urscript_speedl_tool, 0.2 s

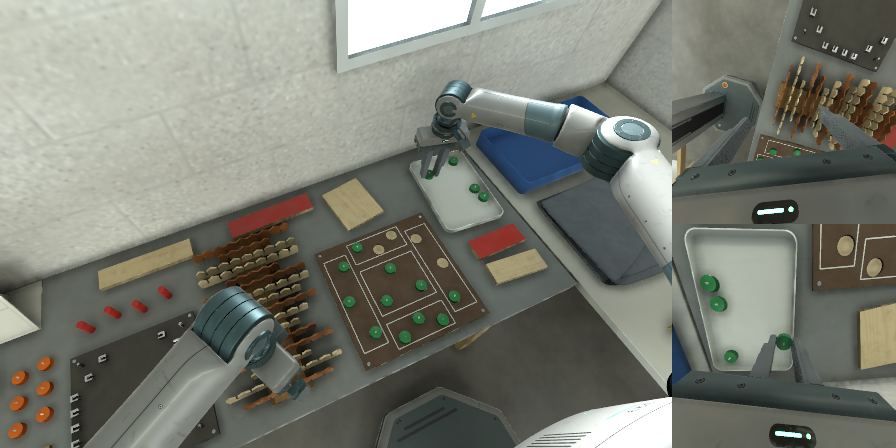R 255 812 686, -2 100 1, -98 -2 -18, 29. L -128 662 117, 0 100 0, -76 0 65, 128. Base. Camera 880, -2 85 53, 100 3 0

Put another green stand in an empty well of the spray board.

speedl(in_tool([0.169, 0.169, 0.008, -0.08, -0.01, 0.00]), a=5) # right
rq_move(220) # right
speedl(in_tool([0.000, 0.000, 0.000, 0.00, 0.00, 0.00]), a=5) # left
rq_move(0) # left
set_base([0.000, 0.000, 0.00])
